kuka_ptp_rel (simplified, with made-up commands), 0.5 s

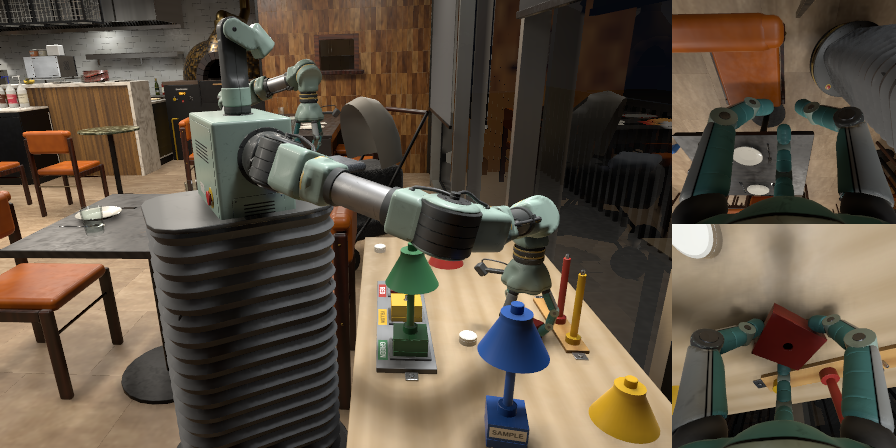R joints 67 67 -78 88 -128 96 162, 469 -469 23, 0 0 -100, 98 18 0, 59, tips 0 -34 146, 35 19 147, -34 19 147. L joints 127 73 -103 120 -117 131 -91, 354 378 289, 0 0 -100, -2 -100 0, 29, tips 0 23 146, 20 -11 146, -19 -11 146. Torso joints 329. Base. Camera -249 -1108 559, 40 86 -32, 90 -43 -3

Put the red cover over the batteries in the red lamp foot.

R: PTP_REL {A1 5.79, A2 1.52, A3 -2.86, A4 4.94, A5 0.25, A6 3.98, A7 -7.22}
R: GRIP(43.7)
L: PTP_REL {A1 -0.16, A2 0.15, A3 0.01, A4 0.18, A5 -0.01, A6 -0.21, A7 0.14}
L: GRIP(29.0)
SET_torso({t1 1.5})
